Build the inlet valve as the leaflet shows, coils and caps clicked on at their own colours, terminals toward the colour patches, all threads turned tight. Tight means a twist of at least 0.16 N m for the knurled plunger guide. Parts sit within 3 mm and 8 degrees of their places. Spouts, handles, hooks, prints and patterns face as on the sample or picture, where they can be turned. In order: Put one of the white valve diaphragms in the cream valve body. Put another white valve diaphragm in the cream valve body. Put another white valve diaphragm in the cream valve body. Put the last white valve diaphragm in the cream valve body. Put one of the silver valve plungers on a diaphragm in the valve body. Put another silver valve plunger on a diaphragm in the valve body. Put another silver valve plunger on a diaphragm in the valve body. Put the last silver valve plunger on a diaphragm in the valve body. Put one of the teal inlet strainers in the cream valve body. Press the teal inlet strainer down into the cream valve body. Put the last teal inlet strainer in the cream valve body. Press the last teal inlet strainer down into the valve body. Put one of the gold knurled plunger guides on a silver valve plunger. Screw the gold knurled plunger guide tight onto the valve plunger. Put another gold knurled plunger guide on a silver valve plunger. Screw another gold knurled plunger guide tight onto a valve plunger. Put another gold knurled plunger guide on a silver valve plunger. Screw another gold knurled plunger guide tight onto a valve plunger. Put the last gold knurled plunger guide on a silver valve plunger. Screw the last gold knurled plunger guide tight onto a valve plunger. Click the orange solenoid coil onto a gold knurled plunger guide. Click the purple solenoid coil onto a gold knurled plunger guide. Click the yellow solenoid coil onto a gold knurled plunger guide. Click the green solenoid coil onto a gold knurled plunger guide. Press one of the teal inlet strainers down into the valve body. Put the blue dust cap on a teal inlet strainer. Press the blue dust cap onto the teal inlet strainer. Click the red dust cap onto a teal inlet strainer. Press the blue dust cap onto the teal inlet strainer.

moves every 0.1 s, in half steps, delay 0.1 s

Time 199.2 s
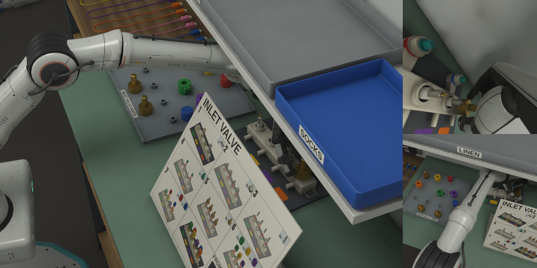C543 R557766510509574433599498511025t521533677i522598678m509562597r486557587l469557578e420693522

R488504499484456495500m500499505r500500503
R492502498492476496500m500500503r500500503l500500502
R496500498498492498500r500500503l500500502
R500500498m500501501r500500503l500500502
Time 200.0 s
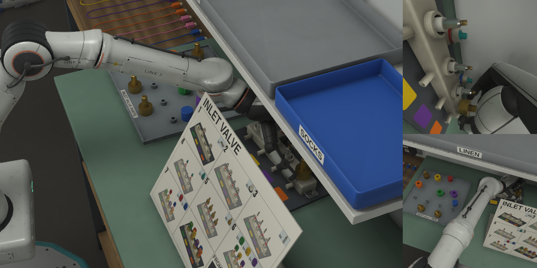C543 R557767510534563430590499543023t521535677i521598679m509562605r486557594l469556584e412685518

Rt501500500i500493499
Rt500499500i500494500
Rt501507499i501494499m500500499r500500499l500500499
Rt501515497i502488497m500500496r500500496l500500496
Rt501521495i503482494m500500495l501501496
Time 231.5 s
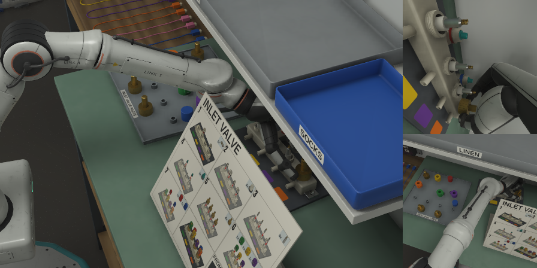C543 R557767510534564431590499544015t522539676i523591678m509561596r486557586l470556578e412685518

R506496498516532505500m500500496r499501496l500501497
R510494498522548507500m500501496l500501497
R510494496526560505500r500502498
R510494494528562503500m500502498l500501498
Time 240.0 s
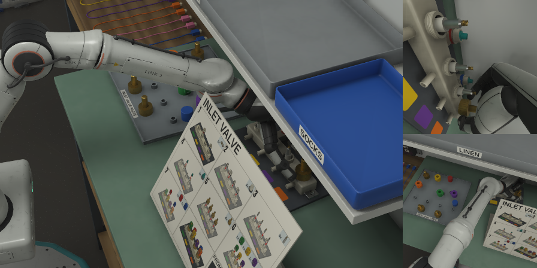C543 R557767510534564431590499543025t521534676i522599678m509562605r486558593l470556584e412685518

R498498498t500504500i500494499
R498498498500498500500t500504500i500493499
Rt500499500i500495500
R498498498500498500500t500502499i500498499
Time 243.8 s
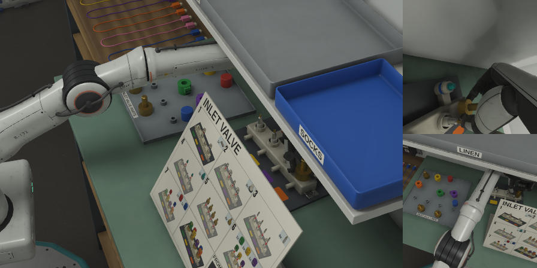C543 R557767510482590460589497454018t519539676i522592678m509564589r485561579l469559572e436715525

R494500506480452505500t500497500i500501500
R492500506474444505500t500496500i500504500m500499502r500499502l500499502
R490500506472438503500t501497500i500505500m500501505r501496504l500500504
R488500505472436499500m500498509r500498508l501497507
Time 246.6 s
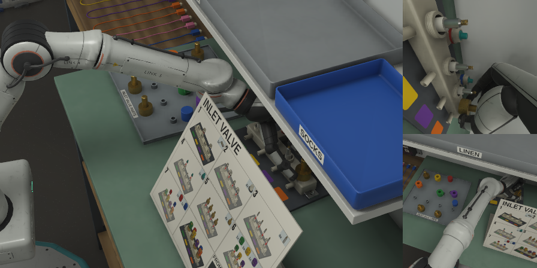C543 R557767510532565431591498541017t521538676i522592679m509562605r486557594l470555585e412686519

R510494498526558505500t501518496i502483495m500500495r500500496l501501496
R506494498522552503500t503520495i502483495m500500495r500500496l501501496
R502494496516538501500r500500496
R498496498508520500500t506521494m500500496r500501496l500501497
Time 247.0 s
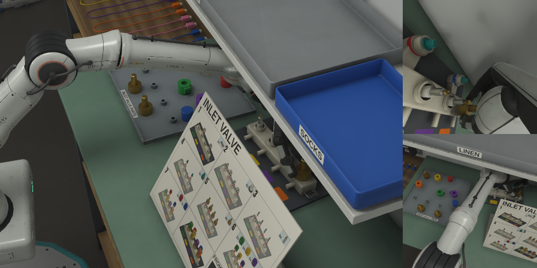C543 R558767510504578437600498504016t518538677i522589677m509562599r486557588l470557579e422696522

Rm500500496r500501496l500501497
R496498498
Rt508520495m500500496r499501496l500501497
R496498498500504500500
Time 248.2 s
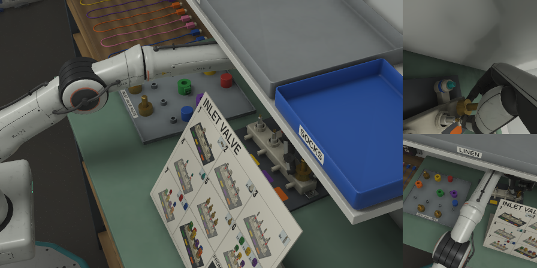C543 R557767509482590460590498456016t516538677i522588678m509563589r486561580l468559572e436714524

hold
hold
R498498506500502500500t507511498i501493498
Rt499500500i500499500
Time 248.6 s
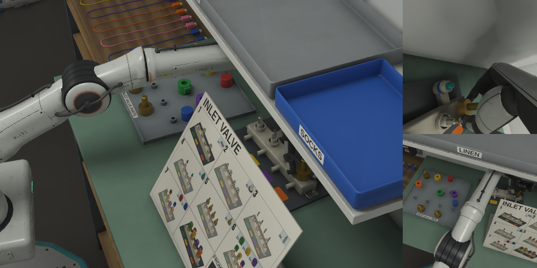C543 R557767509482590461588497453016t516539677i522589678m509563589r486561580l468559572e436716524

R498498506500488500500t500499500i500501500
R496498504498472500500t500499500i500501500
R494496502500460500500t501498500i500501500
R492496502500450500500t501498500i500501500
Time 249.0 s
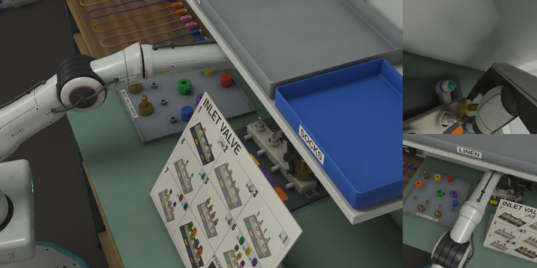C543 R558767510485590459593498462020t515536677i521592678m509564589r486561580l468559572e433709523

R492496500502450498500t503495500i500506500m500499506r500499502l501498504
R492496500502458496500t504498500i500507499r500497509
R494496498502470498500t504500500m499499511r500499507l501498508
Ri500501500m499499510r500499503l500499505
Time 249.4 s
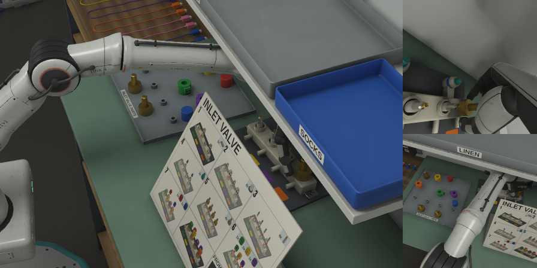C543 R557767510500590456600498495026t518533677i521598678m509562594r486559583l469557575e423695518

Rt502501500r500500503l500500504
Rl501500502
Rm500501503r500500503l501500502
Rt501506500i500495500r500499505l501499503
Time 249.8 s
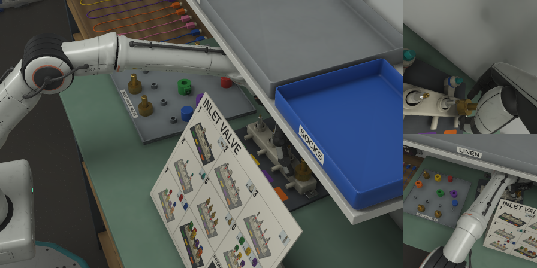C543 R557767510502590457600498501025t521534677i521600678m509561603r486558589l469556581e421693517

hold
Rt500505500i500495500
Rt500499500i500495500
Ri500495500
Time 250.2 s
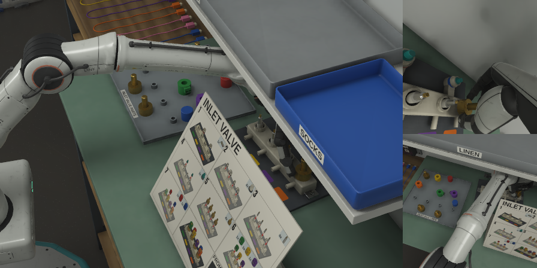C543 R557767510502590457600498501018t522538677i522595678m509562605r486557594l470555584e421693517

Ri500498500
Rt500508498i500494498m500500499r500500499l500500499
Rt501514497i501488497m500499495r500500496l501500496
Rt501511497i501490497r500500496l501501496
R498498500500498500500t501511498m500500495r500500496l501501496
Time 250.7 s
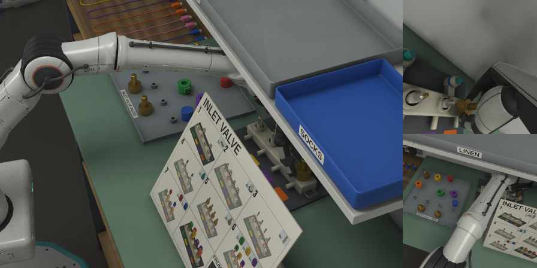C543 R557767510502590457600498501016t521539676i522592678m509562602r486557591l470556582e421693517

R498498500500496500500i501490497m500500495r500500496l501501496
Rr500500496
R500498500500506500500m500500496r500501496l500501497
R500498500500520498500m500500496r500501496l500501497
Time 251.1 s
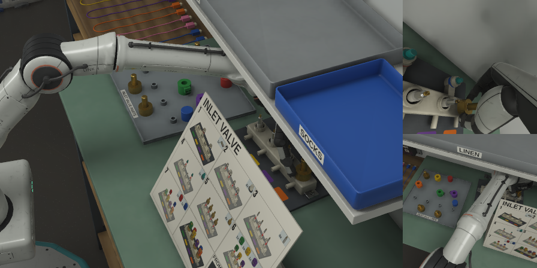C543 R557767510503590457600498502015t521540676i522592678m509561597r486557586l470557577e421693517

R502498500500536498500m500500496r499501496l500501497
R504498498500548500500t503513497i502488497m500500496r499501496l500501497
R506498496498552500500t505516496i502485496m500501497
R504496500498546500500t506519495i502484496m500502498r500502498l500501499
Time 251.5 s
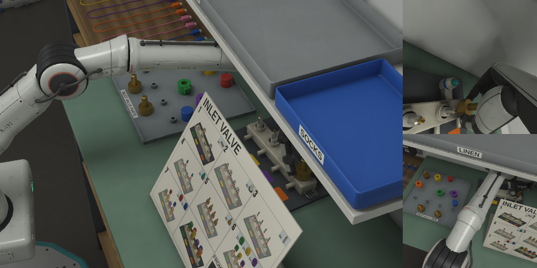C543 R557767509491591459597498474016t518539677i522591677m509562591r486558581l469559573e427700520

R502498504498536500500t507521495m500502498l500501499
Rt509521495r500502499
R498496504
R498496504500502502500t512521495
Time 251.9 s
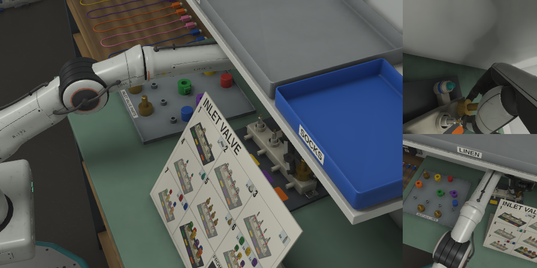C543 R557767509483590461589497455016t515539676i522589677m509564589r486560580l469560572e435713524

R498496504
hold
Rt508514497i501492498
R498496504500500500500t501503500i500498500
R498496504500498500500t500499500i500501500
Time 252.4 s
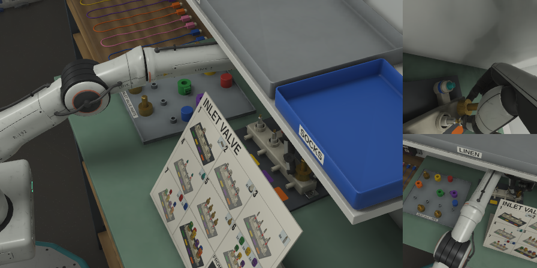C543 R557767509482590461589498455017t515538677i522589677m509564589r486561580l469560572e436715524

Rt500499500i500501500
R496498502500498500500t500499500i500501500
R496498502t500498500i500502500
R496496504500498500500t502494500i500507500m500500503r500499502l500499502
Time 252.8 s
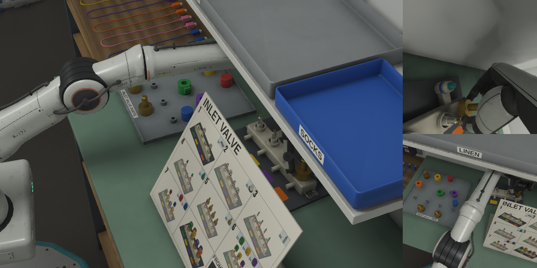C543 R557767510483590460590498457021t515536677i522592678m509564589r486561580l469560572e435713524

R495494512498494500500t504490500i500515500m500498509r500496505l501496504
R489490527494492502500t505487500i500517500m500497511r500498508l500498506
R482486545490490504500t504491500i500511500m500499510r500499505l501497505
R477486561486486505500m500500507r500500503l501499507
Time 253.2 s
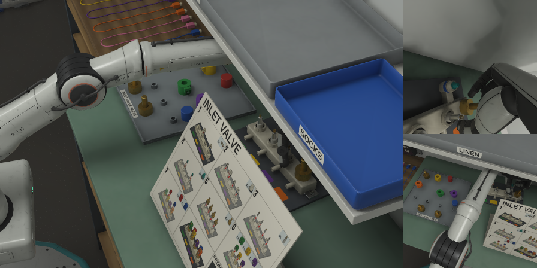C543 R556766514484589457592498461040t519524677i522609678m509561599r486558586l469557578e434711525

R468484578480480507500t501499500r500500503l501499506
R460486588478480507500m499500502r500500503
R454486590480482507500r500500503
R446486593480482507500m500500501r500500503
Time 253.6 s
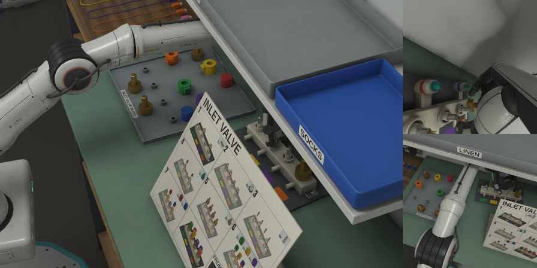C543 R549762531487581442597497475043t521521677i522611678m509562604r486558590l470555584e429707533

R440486591478482505500r500500503
R432488589480484505500
R426490584482490505500
R416490580484494505500
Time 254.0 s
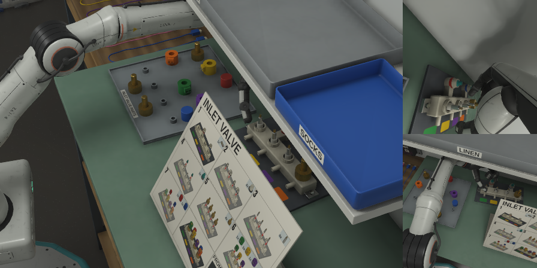C543 R536759550493570429599497488043t521522677i522611678m509562605r486557593l470555584e420701542

R407492574486498503500
R401492565490502502500
R397494559492506504500
R396496551494510504500
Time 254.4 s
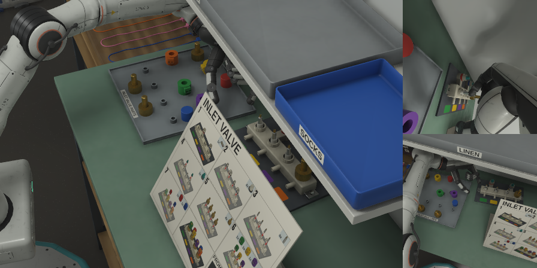C543 R516757566494563423599497490043t521522677i522611678m509562605r486557594l470555584e409696549

R394500549496514504500
R392500549498516502500
R394502547498516502500
R396504547500516504500
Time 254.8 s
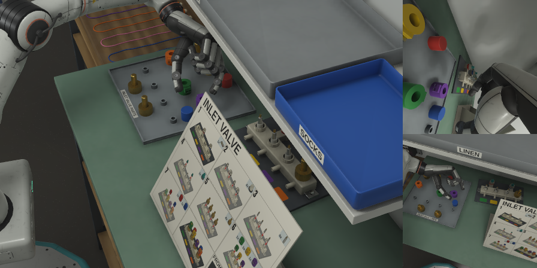C543 R492757578488561422598497482043t521522677i522611678m509562605r486557594l470555584e401693554

R394506553502518504500
R399506557502518502500
R401510561502518502500
R409512558502516502500
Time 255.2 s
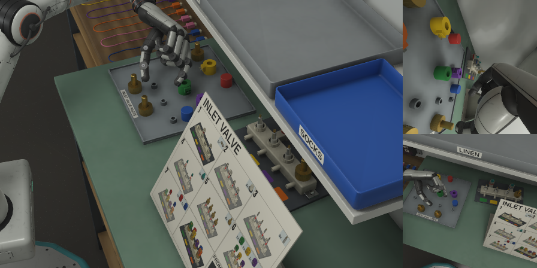C543 R467759592478562425595497470043t521522677i522611678m509562605r486557594l470555584e393694562

R422510554502514502500
R438510545502512502500
R456510534502510502500
R473510521502506502500
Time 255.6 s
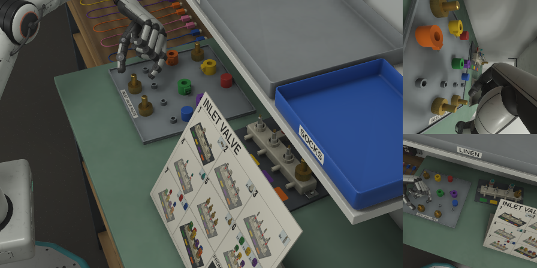C543 R453761603473564427593497463043t521522677i522611678m509562605r486557594l470555584e390699568

hold
hold
R500498496
R498498498
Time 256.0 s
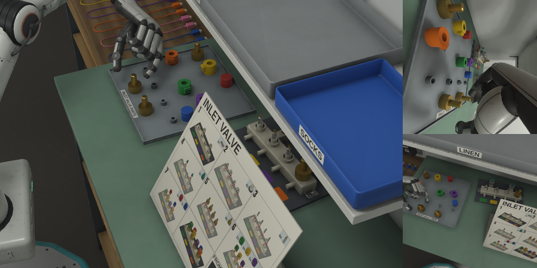C543 R451762604472564428593498462043t521522677i522611678m509562605r486557594l470555584e390700569

R498502498t500505500i499497500
R500514500t500511500i499491500
R500526500t500506500i500493501
R500536500t501505499i501496500m500500499r500500499
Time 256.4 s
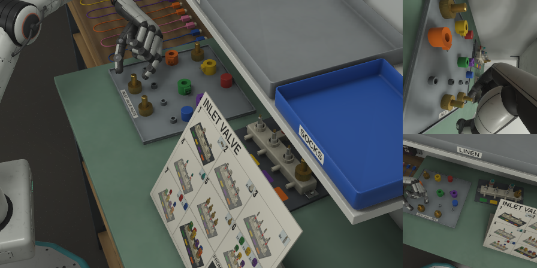C543 R451764605472564428593498462033t521529677i521605678m509561605r486557594l470555584e390701570

R500540500t500502500i500498500m500501500r500499500
R500538500t500501500i500497500
R500532500t500505499i500492499m500500499r500500499l501501499
R500522500t500502500i500497500m500500501r499500500l501500500
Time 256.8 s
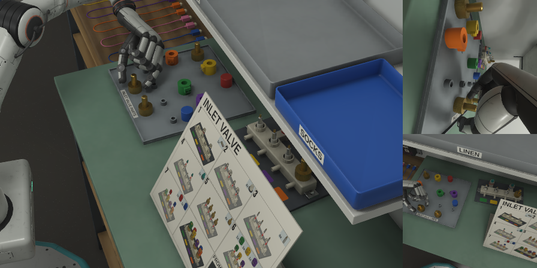C543 R452773605472563428592498462029t521531677i522602678m509562605r486557593l470555584e391703571

R500514500t500504499i500496499m499500500
Rt500498500i500501500m500500501r500500501l500500501
Rt500501500i500498500
Rt500506499i500493499m500500497r500501497l500501497
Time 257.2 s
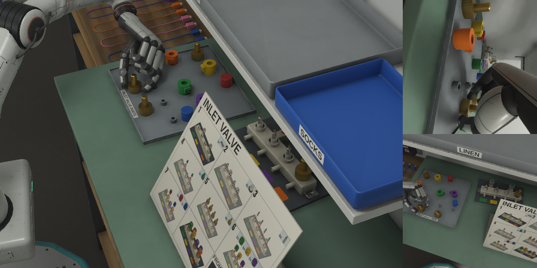C543 R452776605472563428592498462025t521534676i522598678m509562605r486557594l470555585e392705572

R498498498t501513498i501487497m500499495r500500496l501500496
Rt500500501i499500501m500500501r500500501l500500501
Rt500499501i500501501
Rt501505499i501494499m500501500r500501499l500500499
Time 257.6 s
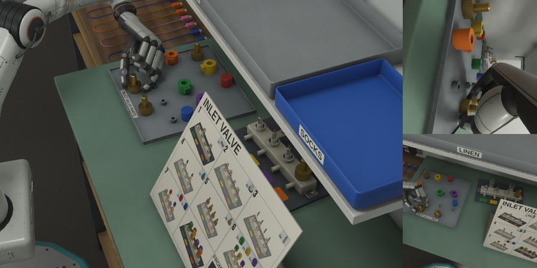C543 R452776605472564428593498462019t521537676i522595678m509561603r486557592l470556583e392704572

R498498498500498500500t501514497i502485496m500500495r500500496l501501496
R498498498500496500500t501514497r500500496
Rt501514497m500500495r500500496l501501496
R498498498502498500500m500500496r500500496
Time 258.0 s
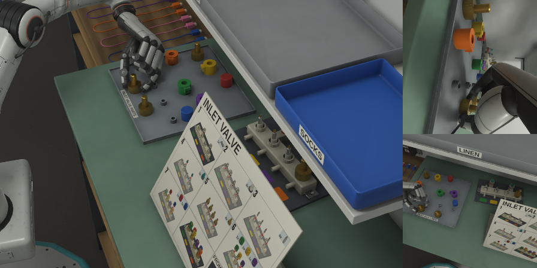C543 R452776605473564428593498464017t522539676i522593677m509561599r486557589l470557580e391704572

R498498498502496500500m500500496r500501496l501501497
Rm500500496r500501496l500501497
R500494498m500500496r500501496l500501497
R502490496m500501496r499501496l500501497
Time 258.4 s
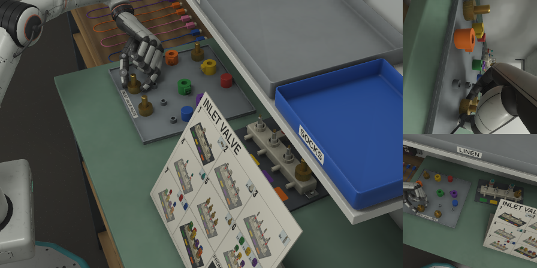C543 R452776605474564428594499465017t521539676i522593677m509562594r486558584l470558576e391703571

R506482492500498498500
R515474485500496498500m500502498r499502498l500501498
R533468474502492500500
R550464460502486500500
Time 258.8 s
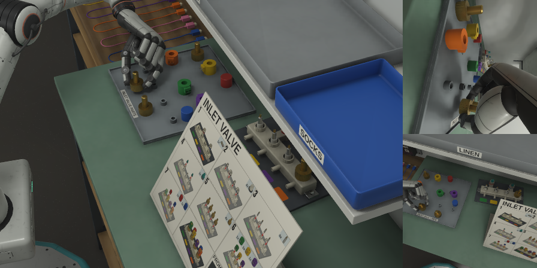C543 R455772603476564427595498468018t521539676i522593677m509564590r486560580l469559573e391701570

R565460445502480500500
R575460436500478500500
R581460428500476498500
R579466426500474498500
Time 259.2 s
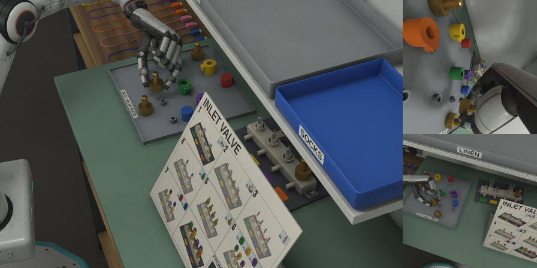C543 R470764591487564424598499482018t521539676i522593677m509564590r486560580l469560572e392692560

R579470424500474498500
R578474420498474498500
R576478418498474498500
R578482416498472498500
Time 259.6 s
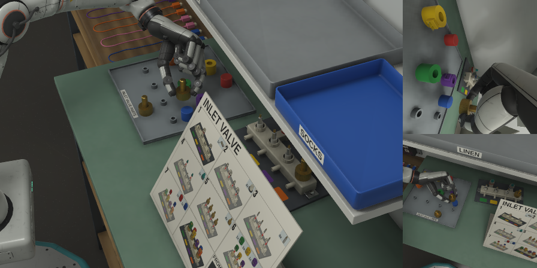C543 R491758572503563422600499503018t521539676i522593677m509564590r486560580l469560572e391682544

R578484416498472498500
R580486414498474498500
R584488416500476496500
R586490418500478496500
